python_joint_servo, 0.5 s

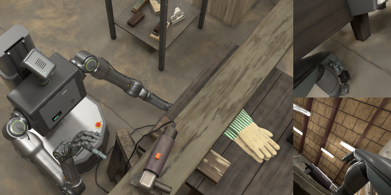R joints 57 12 138 6 -51 0, 586 -115 1064, 94 24 22, -28 21 94, 114, tips 18 -13 147, 25 124 148, 5 125 149, -15 125 145, -33 123 122. L joints 21 27 30 77 -37 -67, 593 494 37, -2 -9 -100, -97 25 0, 49, tips 18 -24 147, 25 -90 149, 5 -91 149, -15 -92 145, -33 -96 130. Torso joints 280. Camera 1096 -414 2484, -31 37 -87, 78 63 -1
right.servo_j([0.995, 0.202, 2.405, 0.100, -0.896, 0.001])
right.gripper.move(0.114)
right.move_thumb(0.018, -0.013, 0.147)
right.move_index(0.025, 0.124, 0.148)
right.move_middle(0.005, 0.125, 0.149)
right.move_ring(-0.015, 0.125, 0.145)
right.move_little(-0.033, 0.123, 0.122)
left.servo_j([0.367, 0.465, 0.526, 1.339, -0.641, -1.176])
left.gripper.move(0.049)
left.move_thumb(0.018, -0.024, 0.147)
left.move_index(0.025, -0.090, 0.149)
left.move_middle(0.005, -0.091, 0.149)
left.move_ring(-0.015, -0.092, 0.145)
left.move_little(-0.033, -0.096, 0.130)
torso.move(0.280)

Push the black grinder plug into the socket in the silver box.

right.servo_j([0.994, 0.202, 2.405, 0.100, -0.895, 0.001])
left.servo_j([0.367, 0.465, 0.527, 1.336, -0.640, -1.174])
left.gripper.move(0.016)
left.move_thumb(0.018, -0.035, 0.148)
left.move_index(0.025, -0.075, 0.149)
left.move_middle(0.005, -0.075, 0.149)
left.move_ring(-0.015, -0.076, 0.145)
left.move_little(-0.033, -0.080, 0.130)
